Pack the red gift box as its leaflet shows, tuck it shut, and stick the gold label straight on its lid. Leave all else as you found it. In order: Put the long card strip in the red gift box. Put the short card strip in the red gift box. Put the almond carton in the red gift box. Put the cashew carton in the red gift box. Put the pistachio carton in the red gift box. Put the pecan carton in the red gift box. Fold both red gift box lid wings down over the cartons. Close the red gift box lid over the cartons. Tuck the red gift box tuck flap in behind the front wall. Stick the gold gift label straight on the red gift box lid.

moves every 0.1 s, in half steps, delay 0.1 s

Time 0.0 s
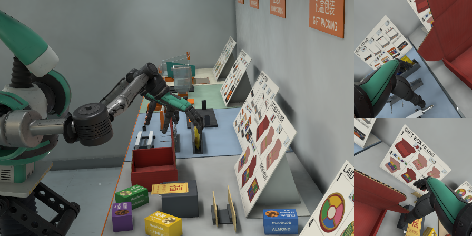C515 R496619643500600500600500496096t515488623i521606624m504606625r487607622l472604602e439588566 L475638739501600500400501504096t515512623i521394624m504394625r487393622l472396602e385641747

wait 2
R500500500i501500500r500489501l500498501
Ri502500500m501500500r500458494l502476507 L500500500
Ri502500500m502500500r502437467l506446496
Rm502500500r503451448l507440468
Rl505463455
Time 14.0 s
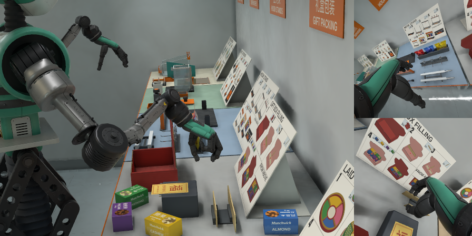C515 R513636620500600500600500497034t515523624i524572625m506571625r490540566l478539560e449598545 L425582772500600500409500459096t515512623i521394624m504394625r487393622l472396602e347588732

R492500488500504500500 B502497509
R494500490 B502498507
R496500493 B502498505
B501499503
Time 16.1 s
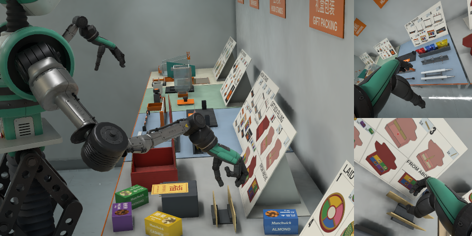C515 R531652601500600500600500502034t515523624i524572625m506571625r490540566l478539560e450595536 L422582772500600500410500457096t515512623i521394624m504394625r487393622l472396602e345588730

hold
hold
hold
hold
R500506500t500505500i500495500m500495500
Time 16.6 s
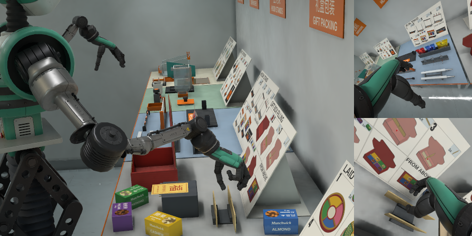C515 R532653600500600500600500502034t515523624i524572625m506571625r490540566l478539560e450595536 L422582772500600500410500457096t515512623i521394624m504394625r487393622l472396602e345588730

R499512498
R498524494t500501500i500499500m501500500
R495534491t500505499i500498499m500498499r500500499l500500499
R497540493498500501500t500501500i500499500m500499500r499500500l501500500
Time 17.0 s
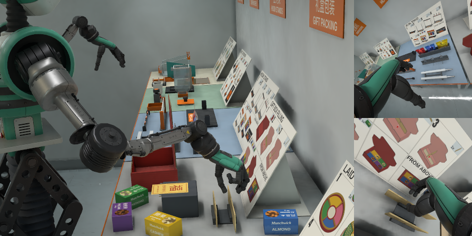C515 R531657600500600500600500502027t515526624i524568625m506568625r490540566l478539560e450595536 L422582772500600500410500457096t515512623i521394624m504394625r487393622l472396602e345588730

R498538494t500502500i500498500m500498500
R500532497t500505499i499497500m500497500r500501498l500501498
R499528498t500499500i500501500m500501500r501500500l500500501e501504504
R500518500i500501500m500501500r500500501l500500501e503500503
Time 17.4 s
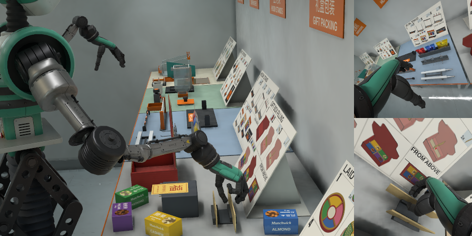C515 R531664599499600500600501502020t515531624i523565625m506565625r490540565l479539558e448597538 L422582772500600500410500457096t515512623i521394624m504394625r487393622l472396602e345588730

R502510499r500500501
hold
hold
hold
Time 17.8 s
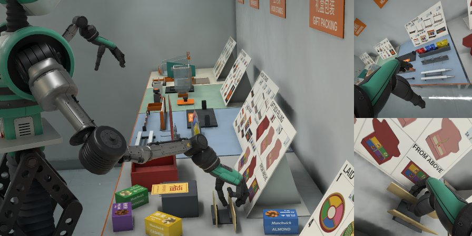C515 R531666599500600500600500502024t515527624i523567625m506567625r490540566l479539560e449598538 L422582772500600500410500457096t515512623i521394624m504394625r487393622l472396602e345588730

Rt500502500i500498500m500498500
Rt500504500i500496500m500496500
Ri500496500m500496500
Rt500504500i500496500m500496500
Ri500496500m500496500
Rt500503500i500496500m500496500
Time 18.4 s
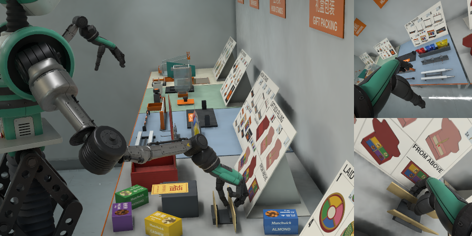C515 R531666599500600500600500502016t515531624i524562625m506562625r490540566l479539560e449598538 L422582772500600500410500457096t515512623i521394624m504394625r487393622l472396602e345588730

Rt500503500i500496500m500496500
Rt500503500i500495500m500496500
Rt500503500i500495500m500496500
Rt500503500i500495500m500495500
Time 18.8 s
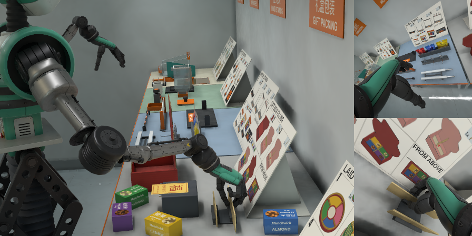C515 R531666599500600500600500502007t515535624i524557625m506557625r490540566l479539560e449598538 L422582772500600500410500457096t515512623i521394624m504394625r487393622l472396602e345588730

Rt500503500i500495500m500495500
Rt500504500m500496500
Rt500502499i500499499m500500499
Rt500506498i499498499m500499499r500500497l500500497
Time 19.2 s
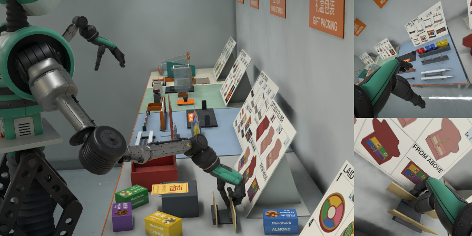C515 R531666599500600500600500502001t515537625i524552626m506552626r490540566l479539560e449598538 L422582772500600500410500457096t515512623i521394624m504394625r487393622l472396602e345588730

Rl501500497
Rt500506498i499496499m500497499r500500497
Rr500500497l501501498
R498494501l500500498
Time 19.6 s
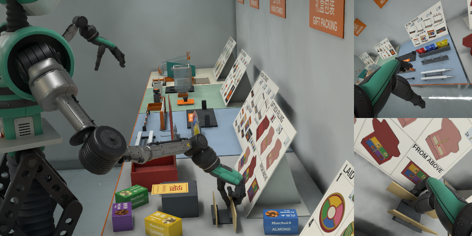C515 R531666599500600500600500502000t515538624i524553626m507553625r490540563l479539557e449598538 L422582772500600500410500457096t515512623i521394624m504394625r487393622l472396602e345588730

R498486501r500501497l500500498
R500472500
R499462498
R497450493t501506499l500501499
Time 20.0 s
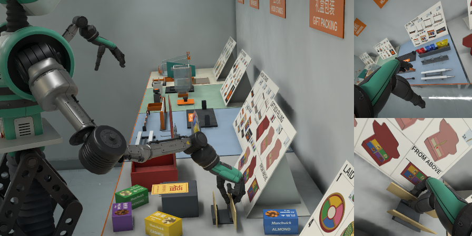C515 R531664599500600500600500502000t515538624i524552626m507552625r490541560l479539555e449597537 L422582772500600500410500457096t515512623i521394624m504394625r487393622l472396602e345588730

R490444485
R481434477
R466426474
R448420478500498500500
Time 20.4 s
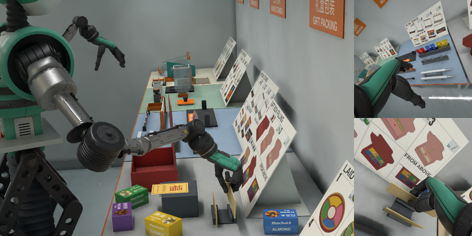C515 R529652596500600500600500502000t515538624i524552626m507553625r490541559l479540554e449593531 L422582772500600500410500457096t515512623i521394624m504394625r487393622l472396602e345588730

R433422487
R417430503e488450450
R407440516500498503500
R403452530
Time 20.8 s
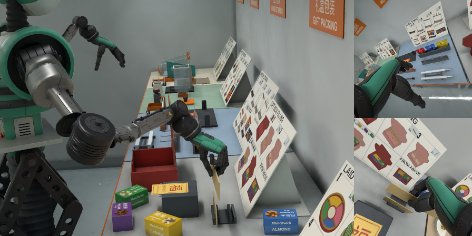C515 R517637593501600500600499502000t515538625i524552626m507553625r490541559l479540554e446583520 L422582772500600500410500457096t515512623i521394624m504394625r487393622l472396602e345588730

R403462543500496503500
R404472552
R404480560
R410486567500498500500
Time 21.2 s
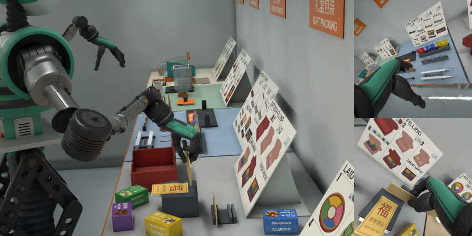C515 R497629601500600500600500505000t515538625i524552626m507553625r490541559l479540554e444582518 L422582772500600500410500457096t515512623i521394624m504394625r487393622l472396602e345588730

R416492574
R421498580498498501500
R424502585500498503500
R431504589e507560597
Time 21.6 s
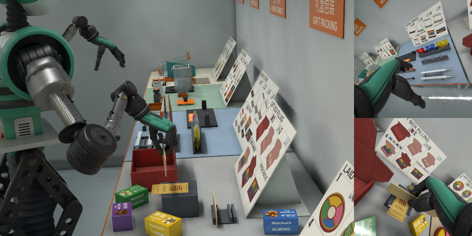C515 R480627615500600500600500506000t515538625i524552626m507553625r490541559l479540554e444595530 L422582772500600500410500457096t515512623i521394624m504394625r487393622l472396602e345588730

R436508593500498500500e505552601
R446512598500498500500e502544607
R451516602e497536608
R461520604501498502500
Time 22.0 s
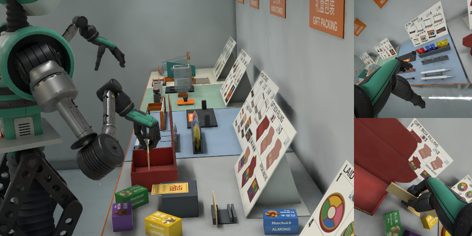C515 R467628634500600500600500507000t515538625i524552626m507553625r490541559l479540554e445606551 L422582772500600500410500457096t515512623i521394624m504394625r487393622l472396602e345588730

R469522605
R483526606500498500500
R493528606
R506532606
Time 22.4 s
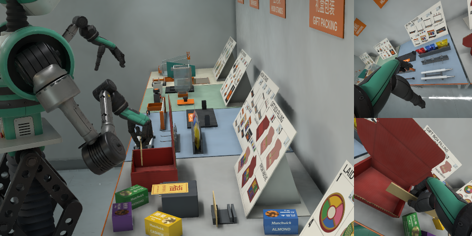C515 R460632655500600499600500508000t515538625i524552626m507553625r490541559l479540554e443610572 L422582772500600500410500457096t515512623i521394624m504394625r487393622l472396602e345588730

R516536603503498500500e497488582
R527540594e501482574
R533540582
R529532559
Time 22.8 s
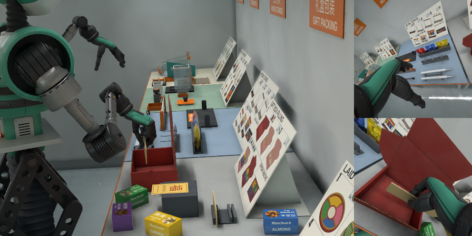C515 R462640676500600499600500509000t515538625i524552626m507553625r490541559l479540554e442608590 L422582772500600500410500457096t515512623i521394624m504394625r487393622l472396602e345588730

R522522536
R514510514
hold
hold
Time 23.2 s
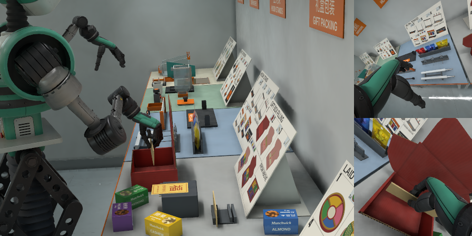C515 R467645685500600499600500509000t515538625i524552626m507553625r490541559l479540554e441606597 L422582772500600500410500457096t515512623i521394624m504394625r487393622l472396602e345588730

hold
hold
R502506499502504499500
R503512497500506497500t502506498i499497499m499497499r500501499
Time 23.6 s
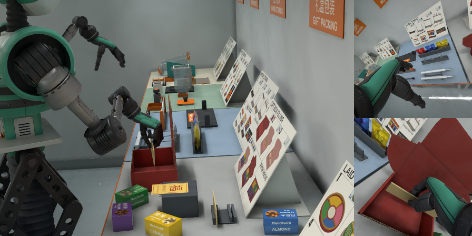C515 R467645685500600500600500509000t515538625i524552626m507553625r490541559l479540554e441606597 L422582772500600500410500457096t515512623i521394624m504394625r487393622l472396602e345588730

R503524497500506497500e506496501
R503534500502504499500e513492500
R504544499e509496498
R502550499500502500500
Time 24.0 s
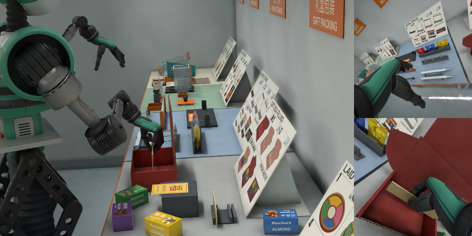C515 R468649685501600501600499505000t516538624i524552626m506553626r490542559l479540554e442605597 L422582772500600500410500457096t515512623i521394624m504394625r487393622l472396602e345588730

R500550497
R499548498
R499542498e498502501
R500534500e505496503
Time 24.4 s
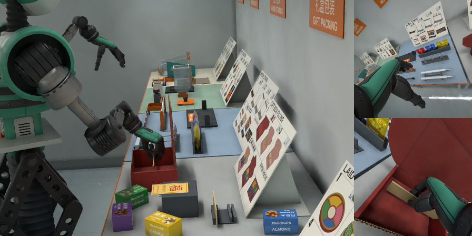C515 R468659684501600500600499504000t516538624i524552626m506552626r490542559l479540554e441606597 L422582772500600500410500457096t515512623i521394624m504394625r487393622l472396602e345588730

R501524502e508494504
R500516500e507494502
R500510500
hold
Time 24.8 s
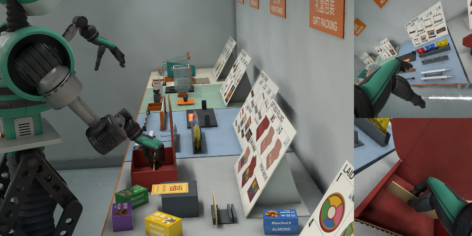C515 R468665685501600501600499505000t516538624i524552626m506552626r490542559l479540554e442605598 L422582772500600500410500457096t515512623i521394624m504394625r487393622l472396602e345588730

R500502500
hold
hold
R500500500500498500500
hold
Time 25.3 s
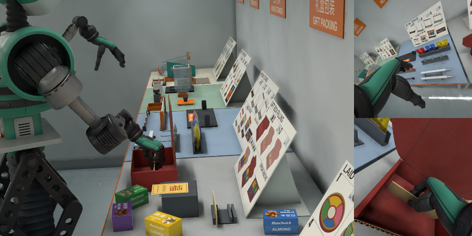C515 R468666685501600501600499505000t516538624i524552626m506552626r490542559l479540554e442605598 L422582772500600500410500457096t515512623i521394624m504394625r487393622l472396602e345588730

R497500500500496500500
R497498500500494500500
hold
R502500499500496500500
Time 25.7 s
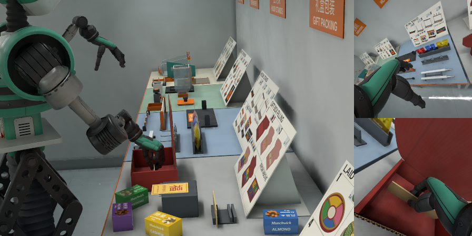C515 R467666685501600501600499508000t516538624i524552626m506552626r490542559l479540554e442605597 L422582772500600500410500457096t515512623i521394624m504394625r487393622l472396602e345588730

R500500500t500506498m500498499
hold
hold
hold
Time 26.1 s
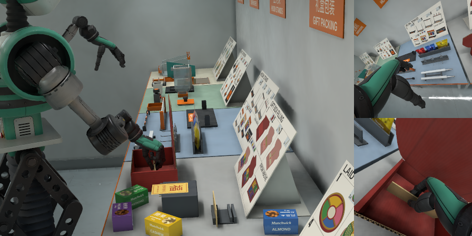C515 R467666685501600501600499509000t515538624i524552626m506553626r490542559l479540554e442605596 L422582772500600500410500457096t515512623i521394624m504394625r487393622l472396602e345588730

hold
Rt500503499i500498499m500499499
Rt501500500i500501500m500499500
Rt500499500m500501500
Rt500498500i500502500m500502500
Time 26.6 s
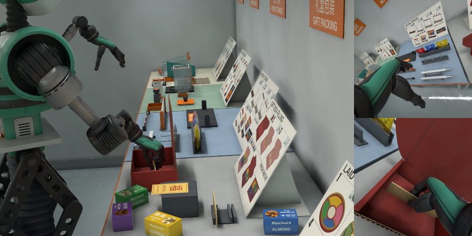C515 R467666685501600501600499509001t515537624i524553626m506553626r490542559l479540554e442606597 L422582772500600500410500457096t515512623i521394624m504394625r487393622l472396602e345588730

Rt500498500i500502500m500503500
Rt500497500i500503500m500503500
Rt500492500i500510500m500509500r500500502l500500502
Rt500490500i500512500m500512500r500499505
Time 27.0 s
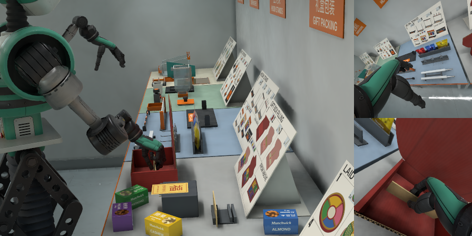C515 R467666685501600501600499509006t515535624i524555626m506556626r490542559l479540554e442605597 L422582772500600500410500457096t515512623i521394624m504394625r487393622l472396602e345588730

Rt500493500
Rt500497500r500499504l500500502
Rm500501500
Rr500500502l500500502
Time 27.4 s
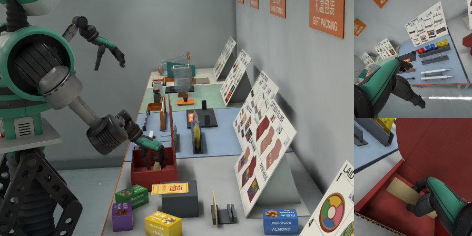C515 R467666685501600501600499509026t515526624i524567626m506567626r490541564l478540556e442605597 L422582772500600500410500457096t515512623i521394624m504394625r487393622l472396602e345588730

R500494500
R500488500l501499502
R500476500
R500464500
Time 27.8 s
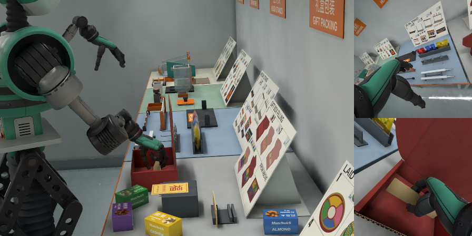C515 R467665685501600501600499509027t515526624i524567626m506568626r490541566l478540558e443605596 L422582772500600500410500457096t515512623i521394624m504394625r487393622l472396602e345588730

R500462500
R500470500
R500482500
hold
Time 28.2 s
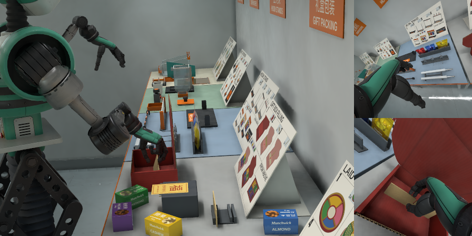C515 R467658685501600501600499509027t515526624i524567626m506568626r491541566l479539559e444605596 L422582772500600500410500457096t515512623i521394624m504394625r487393622l472396602e345588730

hold
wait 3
R500500497t500495500i500505500m500505500
R501502494500502500500t500490500i500511500m500511500
R500504490t500485500i500515500m500515500
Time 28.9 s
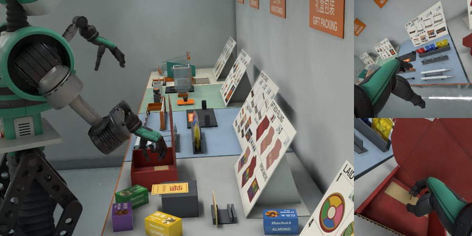C515 R468657685501600501600499509029t515525624i524568626m506569626r491541566l479539559e444605596 L422582772500600500410500457096t515512623i521394624m504394625r487393622l472396602e345588730

R498506488500504500500t500483500i500517500m500517500
R500508487500504500500t500482500i500517500m500517500
R501508486500504500500t500482500i500517500m500517500
R501508486500504500500t500483498i500513499m500517499
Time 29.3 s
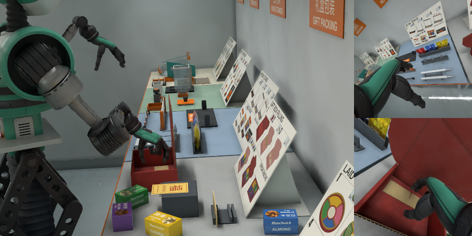C515 R467658683501600501600499507069t515505625i524589626m506589626r491541566l479539559e444606594 L422582772500600500410500457096t515512623i521394624m504394625r487393622l472396602e345588730

R500508487500504500500t500489498i500510498
R499508486500504500500
R500506484500504500500
R500508484500504500500
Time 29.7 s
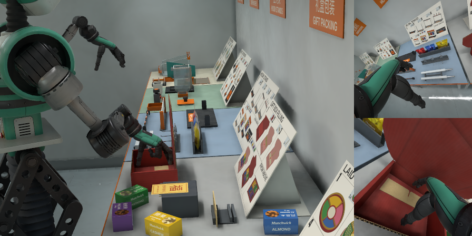C515 R468660680501600501600499504096t515488623i524605625m506606625r491541566l479539559e444607592 L422582772500600500410500457096t515512623i521394624m504394625r487393622l472396602e345588730

R501508486498504501500
R500508487498504501500e505500493
R500506487500506500500
R500508487
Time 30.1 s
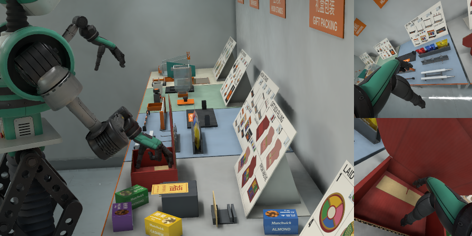C515 R468662677501600500600499501096t515488623i524605624m506606625r491541566l479539559e444607590 L422582772500600500410500457096t515512623i521394624m504394625r487393622l472396602e345588730

R500508484500504500500
R500508484498504501500
R499506486498504501500
R500508487500504500500
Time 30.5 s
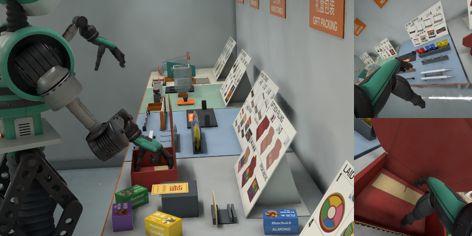C515 R468663674501600500600499498096t515488623i524605624m506606625r491541566l479539559e444608589 L422582772500600500410500457096t515512623i521394624m504394625r487393622l472396602e345588730

R500508487500504500500
R500508487500504500500
R500506487500504500500
R501504489
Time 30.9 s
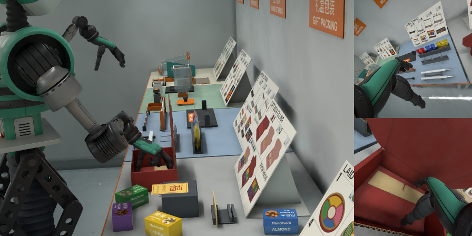C515 R468665671501600500600499495096t515488623i524605624m506606625r491541566l479539559e443609587 L422582772500600500410500457096t515512623i521394624m504394625r487393622l472396602e345588730

R501502494501502502500
R500502497
hold
hold
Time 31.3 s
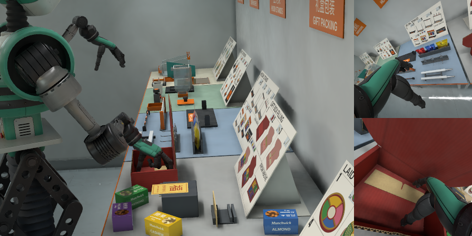C515 R468666670500600500600500494096t515488623i524605624m506606625r491541566l479539559e443609586 L422582772500600500410500457096t515512623i521394624m504394625r487393622l472396602e345588730

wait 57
R501502502
R504506502
R507514505
R509520505
